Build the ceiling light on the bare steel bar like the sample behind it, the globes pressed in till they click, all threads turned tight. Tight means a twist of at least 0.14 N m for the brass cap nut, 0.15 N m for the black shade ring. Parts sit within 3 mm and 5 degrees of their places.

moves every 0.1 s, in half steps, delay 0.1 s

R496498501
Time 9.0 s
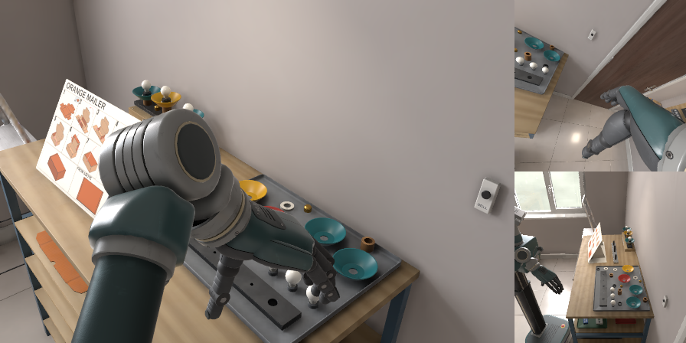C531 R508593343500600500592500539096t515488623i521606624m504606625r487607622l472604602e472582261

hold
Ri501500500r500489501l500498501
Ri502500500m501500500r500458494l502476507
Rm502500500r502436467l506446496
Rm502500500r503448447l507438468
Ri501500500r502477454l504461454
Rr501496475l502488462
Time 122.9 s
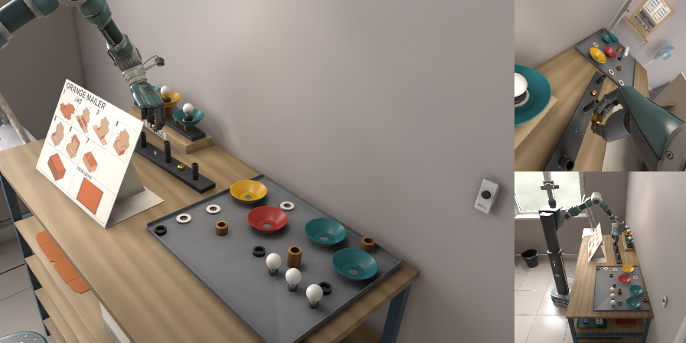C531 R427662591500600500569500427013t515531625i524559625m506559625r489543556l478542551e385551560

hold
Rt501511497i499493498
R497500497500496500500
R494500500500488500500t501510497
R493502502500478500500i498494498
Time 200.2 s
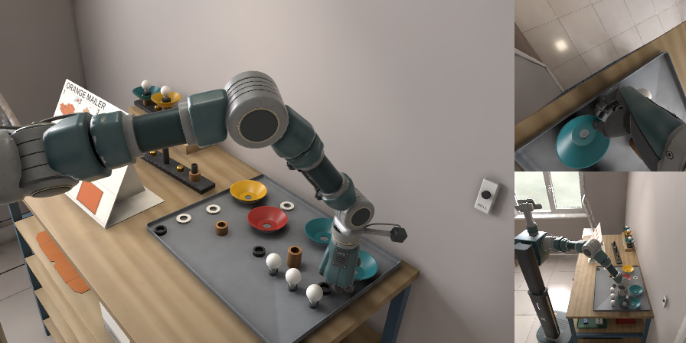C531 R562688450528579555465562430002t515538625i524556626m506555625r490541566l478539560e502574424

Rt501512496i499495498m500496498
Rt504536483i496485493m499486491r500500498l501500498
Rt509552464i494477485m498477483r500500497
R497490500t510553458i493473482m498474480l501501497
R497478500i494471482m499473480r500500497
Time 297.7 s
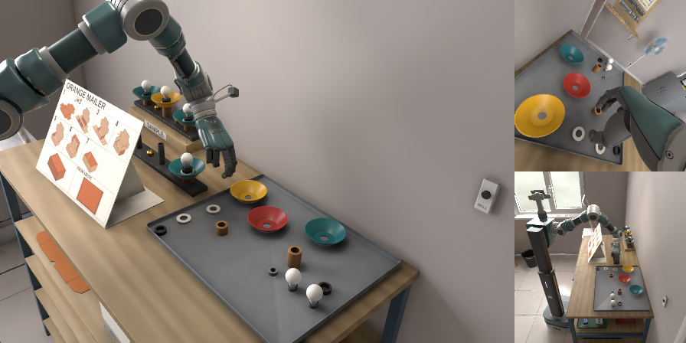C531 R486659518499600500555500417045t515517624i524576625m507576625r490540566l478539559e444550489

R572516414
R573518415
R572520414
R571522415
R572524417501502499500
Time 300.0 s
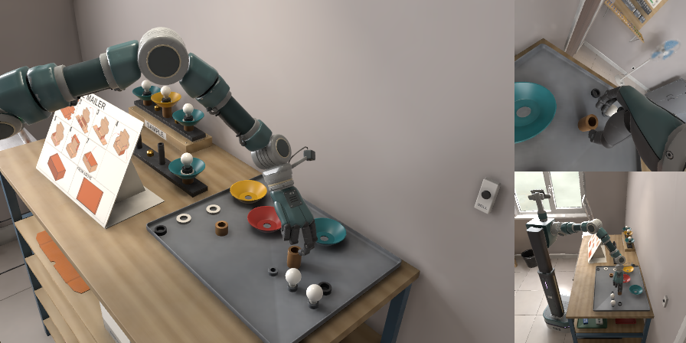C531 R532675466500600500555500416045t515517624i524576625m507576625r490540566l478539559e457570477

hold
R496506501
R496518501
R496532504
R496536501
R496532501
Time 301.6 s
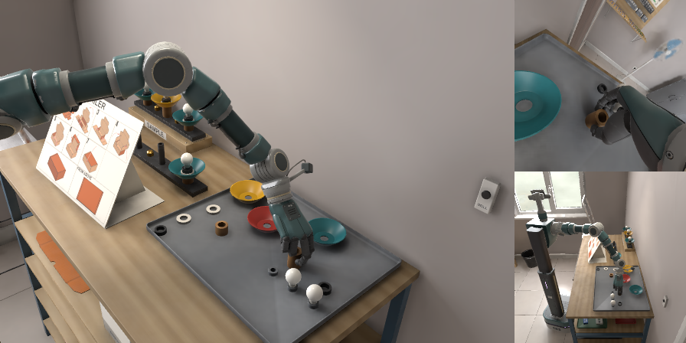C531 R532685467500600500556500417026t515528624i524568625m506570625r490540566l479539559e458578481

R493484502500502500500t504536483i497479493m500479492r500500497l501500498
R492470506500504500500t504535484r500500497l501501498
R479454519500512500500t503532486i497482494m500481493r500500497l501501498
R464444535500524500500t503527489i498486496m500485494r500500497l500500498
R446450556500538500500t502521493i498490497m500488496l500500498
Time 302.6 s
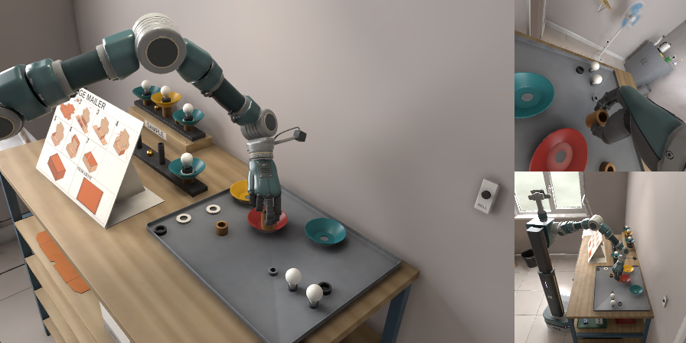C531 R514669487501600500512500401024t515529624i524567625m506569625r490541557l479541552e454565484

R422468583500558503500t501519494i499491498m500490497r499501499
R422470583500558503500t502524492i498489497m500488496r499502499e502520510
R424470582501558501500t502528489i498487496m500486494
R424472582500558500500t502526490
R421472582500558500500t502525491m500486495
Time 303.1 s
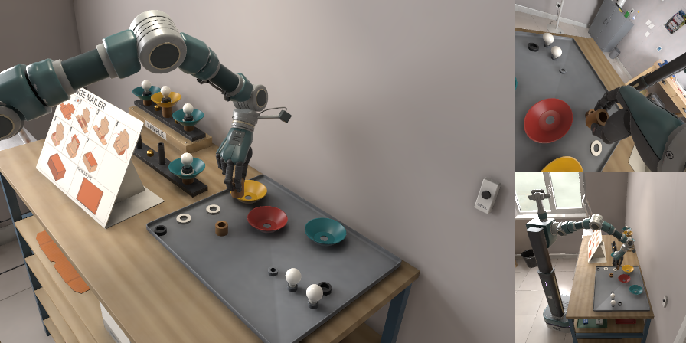C531 R495660509501600500461500408023t516530624i524567625m506569625r490543556l478542551e453566487

R422472583501558501500t501524491i498488496m500487495
R424470582501558501500t501523492i498489497m500488496
R424474582501558501500t501520493i499491498m500489496
R424480582501558501500t501519494i499492498m500490497
R422486583501558501500t501517495i499492498
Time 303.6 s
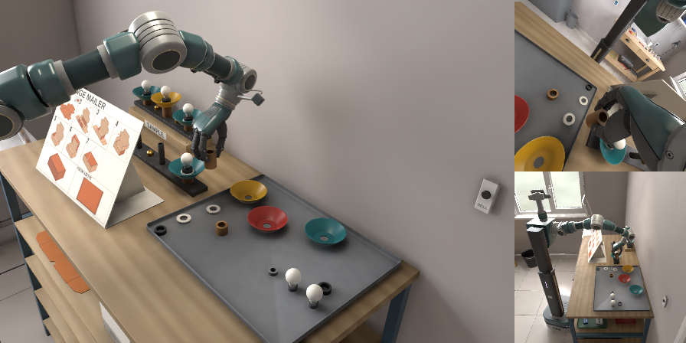C531 R475653531501600500420500440023t515529624i524567625m506569625r490543556l478542551e452567490

R422492583501560501500t501515495i498493498m500491497
R421498582501560501500t501514496i499494499m501492497
R424502582500560500500t501513496
R424504582500558500500t501516495i499493498m500491496
R424508582503558500500t501517495i498492498m500490497
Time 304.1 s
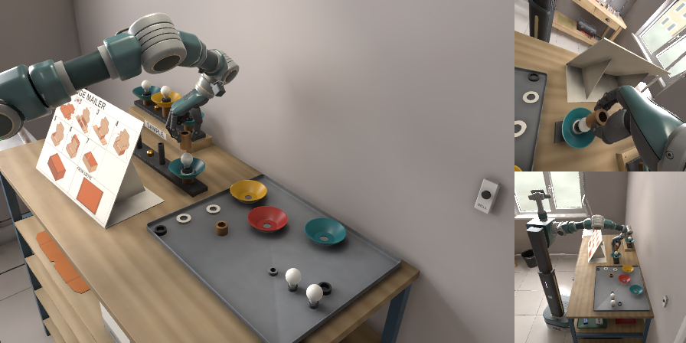C531 R456651553500600499401500488024t515529624i524567625m506569625r490543556l478542551e452569492

R425510581503558500500
R431510575503554500500t501519494i498491498m500489497
R440508565503548500500m500489496
R457506545501534501500
R472504526501522501500t501517495i499492498m500490496
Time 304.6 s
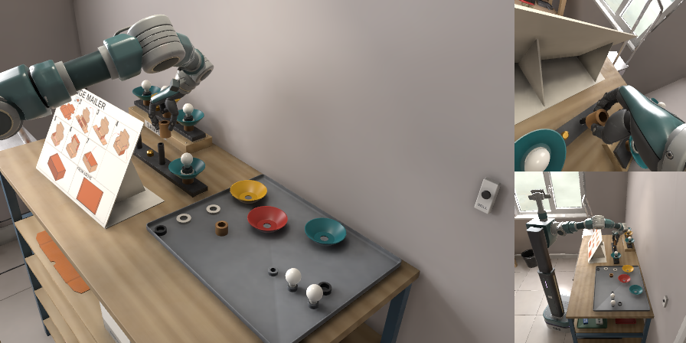C531 R438653573500600499407501536024t515529624i524567625m506569625r490543556l478542551e451570495

R487504510t501516495i499493498
R496500501503504500500t501515496m500491497
Ri499494498
hold
hold
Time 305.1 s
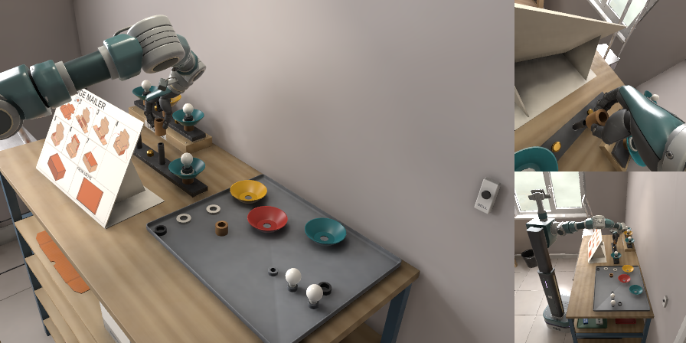C531 R434654577500600500411500545024t515529624i524566625m506569625r490543556l478542551e450570496

Rt501517495
Rt502518494i499493498m500490496
R501500496
R503500494t502519494i498492498
Rt502520494m500489496
Rt502521493i498491498m500488496
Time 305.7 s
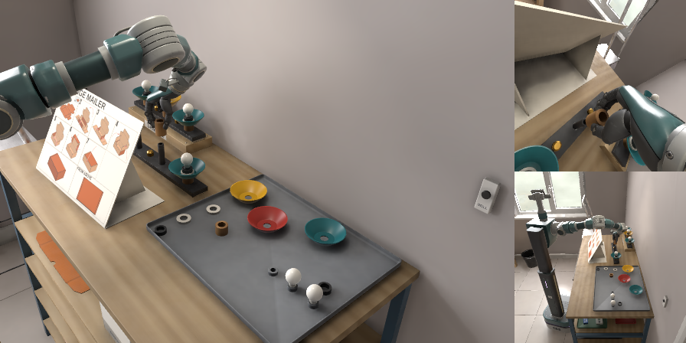C531 R435654577500600500411500545024t516529624i524567625m506569625r490543556l478542551e450570496

hold
Rt501520493
R498504493504500501500t501519494m500489496
R498514487513500504500t501518494i499492498
R501524482520500508500
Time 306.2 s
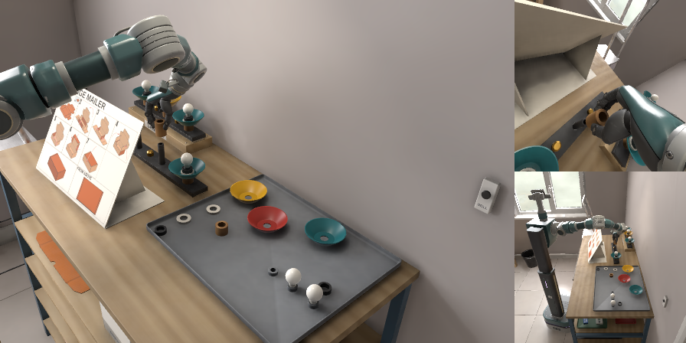C531 R434655576499600502411498545024t516529624i524567625m506569625r490543556l478542551e450570496

R501532479524500509500t501517495i499493498m499490497
R500532483519500507500
R498524493t501516495
R497514500
R496508504
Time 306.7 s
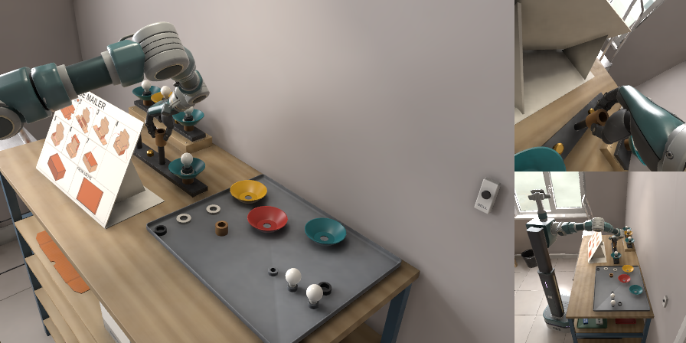C531 R435663574493598516411487544024t516529624i524567625m505569625r490543556l478542551e453573491

R496504504499500499500
R496502504494500497500
R494500509486500495500
R493500510476500491500
R494502506479500490500
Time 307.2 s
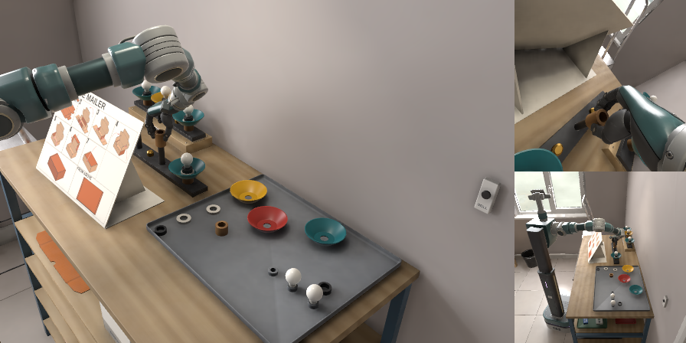C531 R434664576496600509411493544024t516529624i524567625m505569625r490543556l478542551e453575494

R497506500487500493500
hold
hold
hold
hold
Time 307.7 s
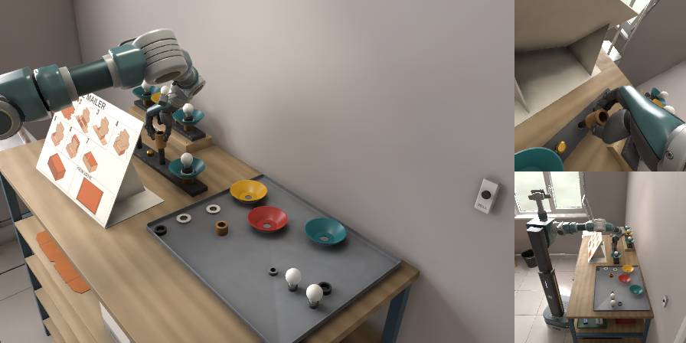C531 R434665576500600500410500545024t516529624i524567625m505569625r490543556l478542551e452577497

R500508497
R500520497
R499536496
R499548496
R500552497
R500548497500500500500
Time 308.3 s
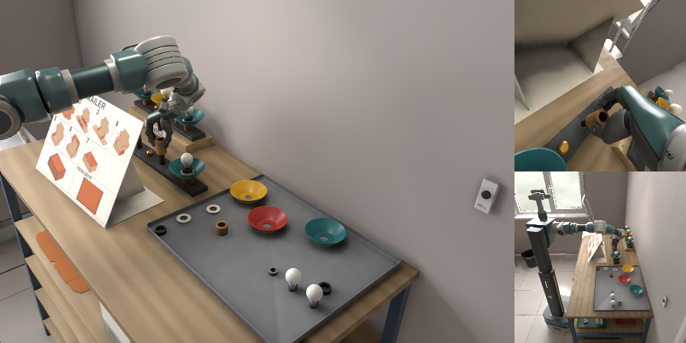C531 R434672576500600500410500545024t516529624i524567625m505569625r490543556l478542551e452582498

R499534499
R499522499t500512497i499495499m501492497
Rt500504499i500498500m500497499
Rt500499500i500501500m500501500
R499498496t500499500i500501500
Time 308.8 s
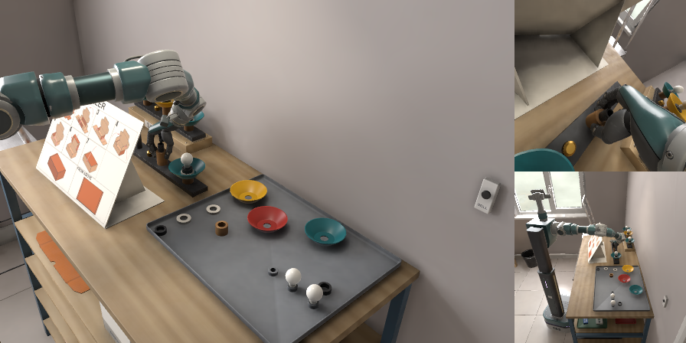C531 R434680577500600500410500545025t516528624i524567625m506569625r490543556l478542551e452589500

Rt500499500i500502500m500502500
Rt500498500i500502500m500502500
Rt500493500i500506500m500506500r500499501l500499501
Rt499492500i500506500m500506500r500499502
Rm500503500r500498506l501498505
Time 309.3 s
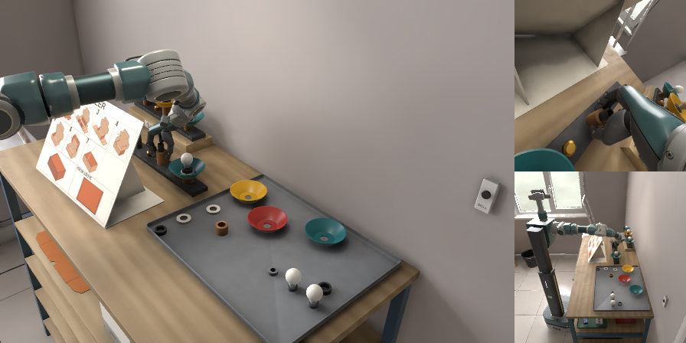C531 R434681576500600500410500545035t516523624i524572626m506574625r490542556l478541551e452589500

R500488497i499502500r500499504l501499504
R500476497m501499500r500497504l501498504
R497450497r500499505l501499503
R499426496t500501500i500498500r500500505l500500504
R507416490499494499500t500507500i500493500m500494500e500454486
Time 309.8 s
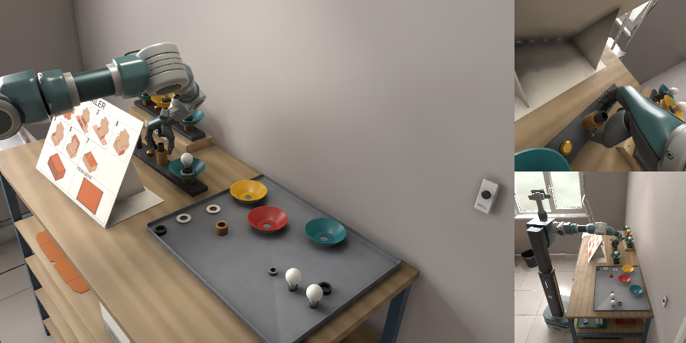C531 R434671577500600500410500545042t515519624i523575626m507576625r490540564l479539558e452581498

R519426477497484494500t500511500i500488500m500488500e500462486
R538444461496470487500t500511500i500494500m500488500e500472489
R553458445494458483500t500503500i500494500m500495500
R563470435494450480500t500503500m500497500
R565480432495448479500t500504499i500495499m500497499
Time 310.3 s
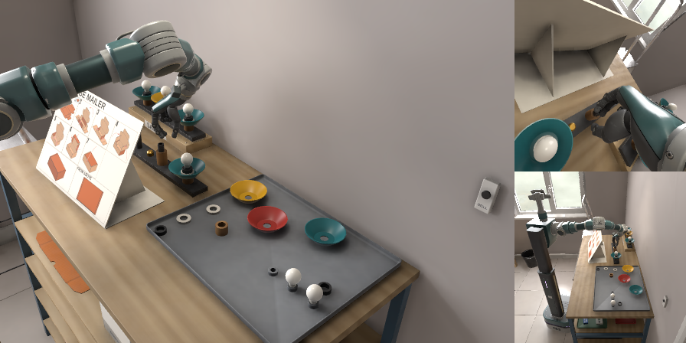C531 R443658568510599498403510522021t515529624i524565626m507564625r490541566l478539559e451573495

R567488431500448477500t500499500i500499500m500499500
R567494431502446477500t500502499i500498499m500498499
R565496430502446477500t501513496i499493498m499493497r500500498l501500498
R565498430504448479500t500501500i500501500m500500501r500499500l501500500
R567500431507448479500t501506499i500497499m500497499r500500499l500500499
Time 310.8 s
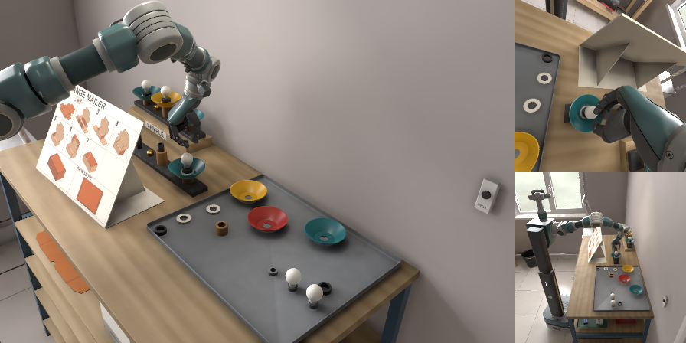C531 R462655551529595509408530475007t516537622i523558624m506559623r490541565l479539559e450562490

R567502431508448480500t499493503i501505502m500504502r500500501l500500501
R567518428511448480500i500503501
R568538430512450481500i500503501
R565556432514450483500
R564568437514452486500t500499500
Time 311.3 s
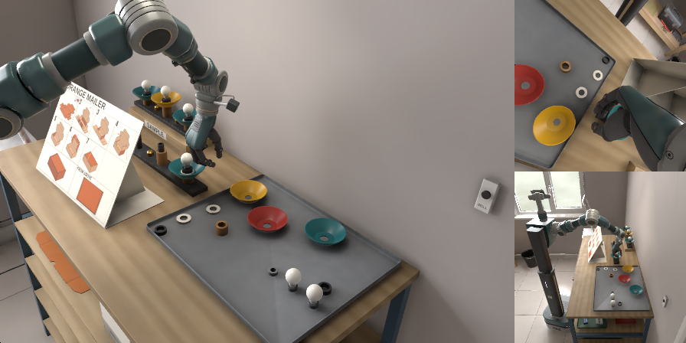C531 R481661534536587533435549441016t515532625i523563626m506562625r490540566l479539559e450555479

R556570442514458488500
R549564450513462490500
R538546461510470493500
R524528473507482496500
R510514487503492497500
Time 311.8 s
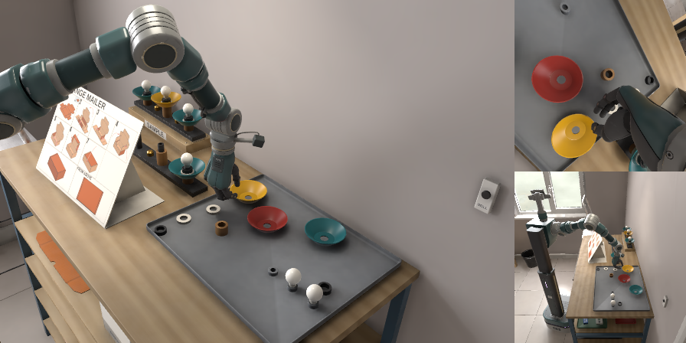C531 R494676521528580554462561430016t515531625i523563626m506562625r490540566l479539559e454561472

hold
hold
R497498500500500500500
hold
hold
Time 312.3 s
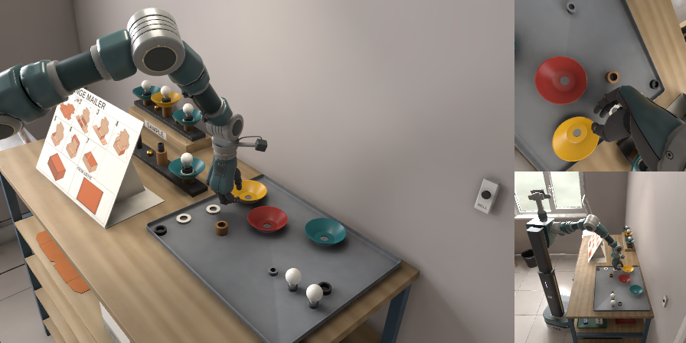C531 R495678520527579555465561429016t515531625i523563626m506562625r490540566l479539559e455562471

hold
hold
hold
R497498503
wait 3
R497510500
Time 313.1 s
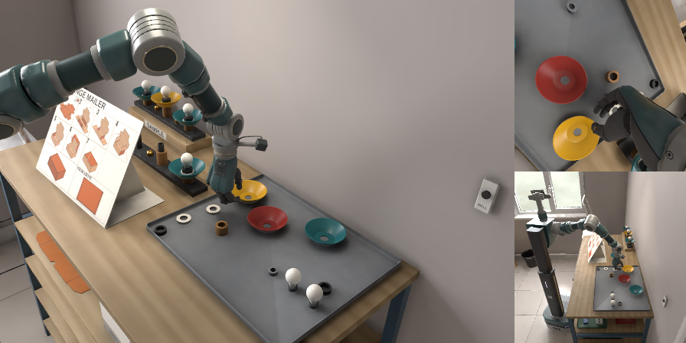C531 R495677521528579555465561430016t515531625i523563626m506562625r490540566l479539559e455562471

R500522503
R507536515
R513542527
R509536525
R505522518t500504500i500497500m500497500
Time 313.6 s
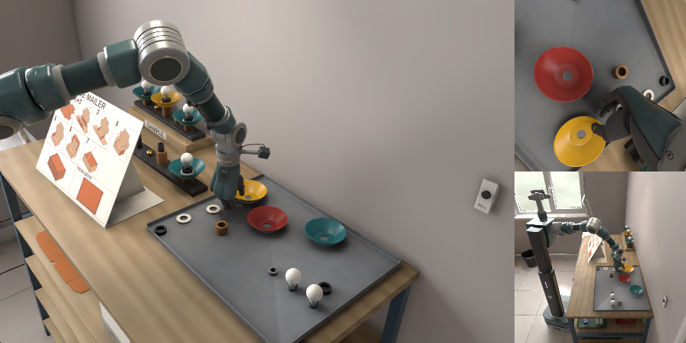C531 R497686525527579555464561429016t515531625i523563626m506562625r490540566l479539559e457568476

R500508506t500506500i500494500m500495500
Rm500495500
Rt500505500i500494500m500495500
Rt500505500i500494500m500495500
Rt500505500i500494500m500495500
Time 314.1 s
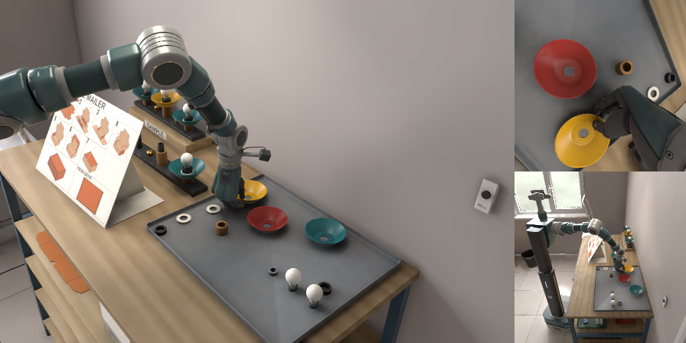C531 R497687526527579555465561430003t515538625i524555626m506555626r490540566l479539559e457571478

Rt500502499i500497499m500499499
Rt502518493i498492496m500493496r500500499l500500499
Rt506539477i495482490m499483489r500500497l500500497
Rt510552458i493472482m498474481
R497486500500498500500i492471482m498474481r500500497l501501497e503502491
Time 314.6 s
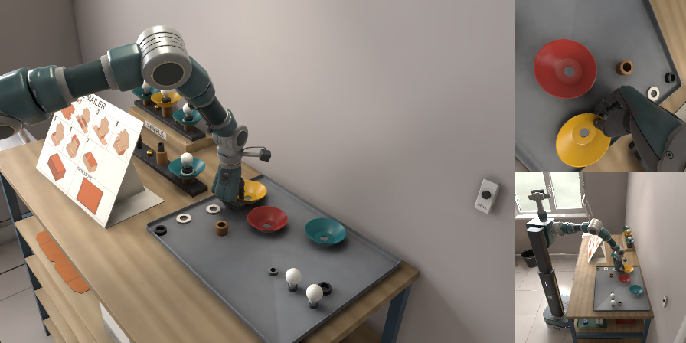C531 R498688526527579555465561430000t515542623i524552625m506553624r490540563l478539557e457571478

R496470501500496500500t511550459m498473481r500500497l501501498
R489444506500488500500l501501498
R479424510500476500500r500500497l500500498
R465410522501456499500
R454408531501442499500t510549460i492470481r500501497l500500498
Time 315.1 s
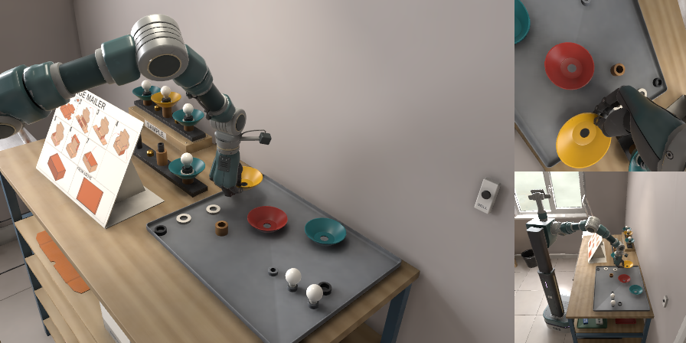C531 R493672529517579559478561424000t515543623i524553625m506553624r490540560l479540554e455562471

R451410536500436500500
R451416536501434501500
R451438539501432501500r500501498l500501498
R448462539501430501500
R444484543500426500500e510526507
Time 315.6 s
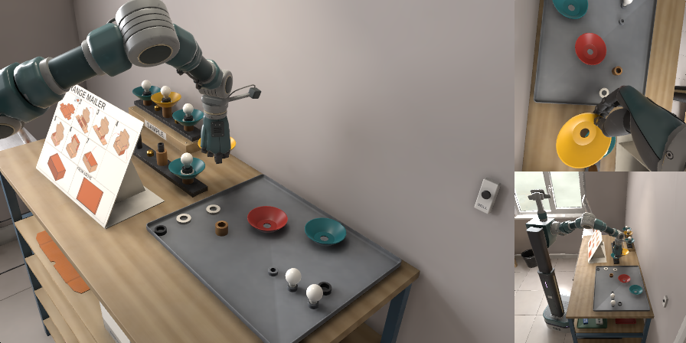C531 R479654538480579558526561425000t515543623i524553625m506553624r490542557l478541551e454556465

R440494548500424500500
R437500551501422501500r499501499
R439500549503422500500
R440504545503426500500
R447508541500434500500
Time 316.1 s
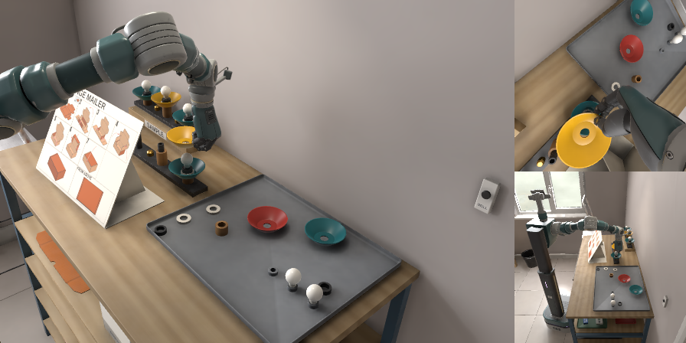C531 R464654549449579535565562455000t515543623i524553625m506553624r490543556l478541551e455562469

R461510529500452500500
R476508516501472501500
R489504506501488501500
R494500500
hold
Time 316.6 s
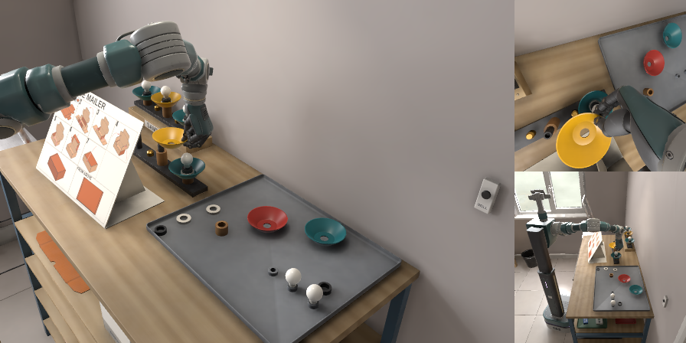C531 R457656554441579517575562478000t515543623i524553625m506553624r489543556l478542551e456567475

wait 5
R499498496
hold
hold
hold
R493500510500496500500
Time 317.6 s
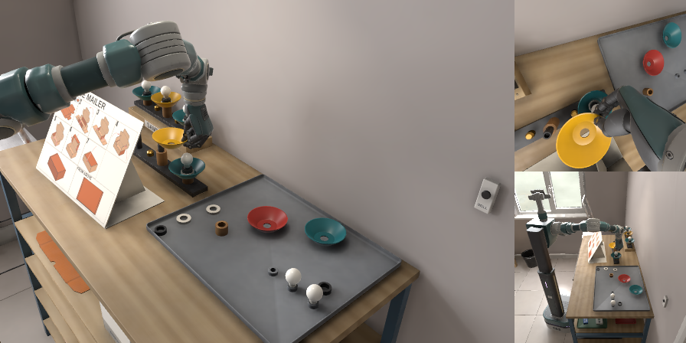C531 R457656554441579518575562477000t515543623i524553625m506553624r489543556l478542551e456567475

R486502523500494497500
R475504546499490496500
R466504564499486496500
R459506577500482497500
R460512576501482501500
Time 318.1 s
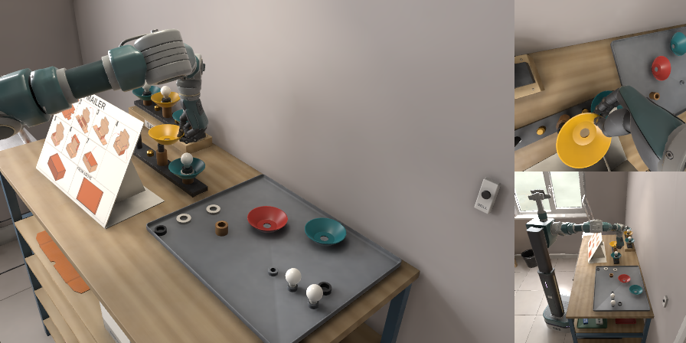C531 R452657565441580512578560484000t515543623i524553625m506553624r489543556l478542551e456573482

R474528556503486511500
R491540530505492521500
R500540508506498523500
R501534499505500515500
R499522496t510549461i492469480m498473480
